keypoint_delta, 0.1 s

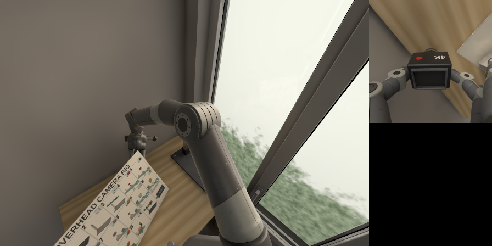R -269 714 549, -16 99 1, 10 3 -99, 66, tips 0 -46 176, 30 108 170, 0 43 178, -30 104 172. Base. Camera 830, 0 65 76, 100 0 0

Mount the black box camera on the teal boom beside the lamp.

R538475533519501494484500524t500526494i500499500m500461488r500492504 B500500500
